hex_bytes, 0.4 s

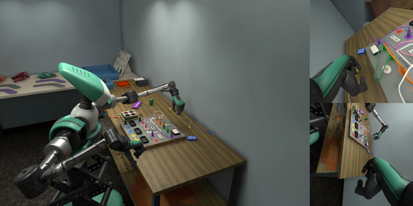R -75 662 817, 42 90 -8, 18 0 98, 13, tips 18 28 106, 17 67 108, 7 44 74, -10 40 66, -22 39 60. L 165 758 1496, -5 100 -2, -50 -1 87, 12, tips 17 -28 106, 17 -67 108, 7 -43 74, -10 -41 66, -21 -39 59. Base. Camera 1667, 0 41 91, 100 0 0

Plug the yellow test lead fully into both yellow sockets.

800800800800800800DDE8008008008008008008008008008008008008008008007207288A486097D4B8DF7800800800800800800800800800800800800800800800800800800
